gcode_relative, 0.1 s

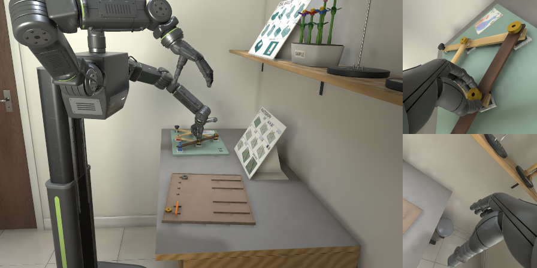R 454 -305 526, 0 0 -100, 100 0 0, 81, tips 13 -10 103, 18 89 104, 3 90 105, -11 90 102, -24 88 86. L 391 595 64, 0 0 -100, 42 -91 0, 20, tips 13 -22 105, 20 -54 106, 5 -55 106, -8 -34 55, -18 -32 50. Base. Camera 565 -1196 657, -8 95 -30, 99 10 3

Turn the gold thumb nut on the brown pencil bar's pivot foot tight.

T2 G91 G1 X0.0 Y0.0 Z0.0 A0.0 B0.0 C-0.2 S4.3
